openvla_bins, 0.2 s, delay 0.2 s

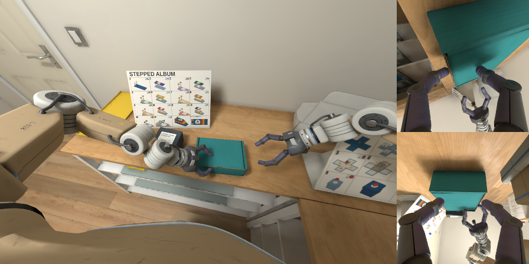R 246 82 528, -66 40 63, -14 76 -63, 66, tips 0 -41 146, 0 41 147. L 45 122 549, 68 24 70, 4 -95 30, 46, tips 0 31 146, 0 -32 146. Base. Head 12 50. Camera 573, 0 -64 -77

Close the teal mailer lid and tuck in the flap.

128 128 128 128 128 128 133 128 128 128 128 128 128 121 120 112 128 128 128 87 128 128 128 128 127 127 128 128 128 128 128
